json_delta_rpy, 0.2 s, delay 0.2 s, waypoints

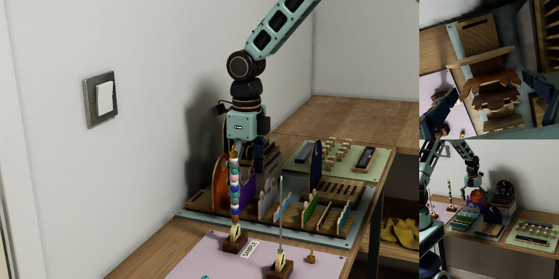R 570 -7 73, 1 0 -100, 6 -100 0, 138. Camera 89 1000 561, 47 -82 -32, -87 -49 -3

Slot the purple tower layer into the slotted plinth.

{"arm": {"position": {"x": -0.8, "y": -1.0, "z": -12.8}, "rotation": {"roll": 0.0, "pitch": -0.3, "yaw": 0.0}}}
